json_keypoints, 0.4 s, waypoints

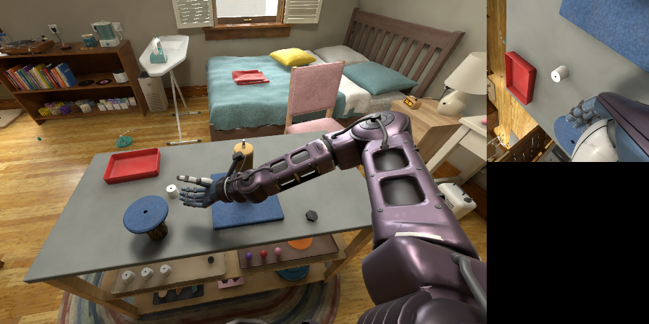R 476 18 981, 40 90 18, 28 7 -96, 70, tips 12 -2 105, 18 80 106, 3 81 105, -11 81 102, -23 82 89. Base. Camera 107 -29 1392, 68 -23 -70, -33 -95 -1
{"arm": {"points": [428.0, -90.1, 959.6, 463.2, 14.7, 1024.3, 488.8, 20.6, 938.4], "thumb": [12.4, -1.9, 104.8], "index": [17.5, 80.5, 105.6], "middle": [3.3, 80.5, 105.5], "ring": [-10.6, 81.3, 102.4], "little": [-23.2, 81.6, 89.1]}, "base": [0.0, 0.0, 0.000]}

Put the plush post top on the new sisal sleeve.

{"arm": {"points": [391.3, -63.7, 902.9, 440.7, 44.6, 950.6, 443.3, 45.4, 860.3], "index": [17.6, 81.1, 105.6], "middle": [3.3, 80.7, 105.5], "ring": [-10.6, 81.4, 102.4], "little": [-23.1, 81.7, 89.3]}, "base": [0.2, -0.1, 0.000]}
